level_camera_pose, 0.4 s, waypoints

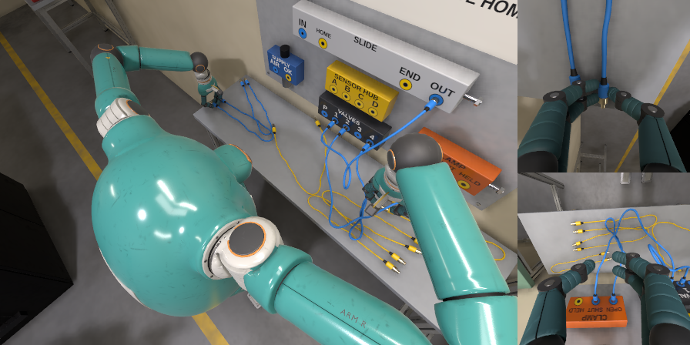R 213 621 250, 10 99 8, -69 1 73, 24, tips 0 -21 145, 12 20 146, -12 20 146. L -319 889 876, -3 100 8, -67 4 -75, 10, tips 0 13 144, 12 -14 146, -12 -13 146. Base. Camera 1675, -11 86 49, 99 13 0
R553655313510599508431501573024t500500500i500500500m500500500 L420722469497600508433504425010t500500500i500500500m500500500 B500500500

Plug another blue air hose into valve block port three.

R553655313509599508431501573024 L420716469497600508433504425000t500484492i500513495m500514494
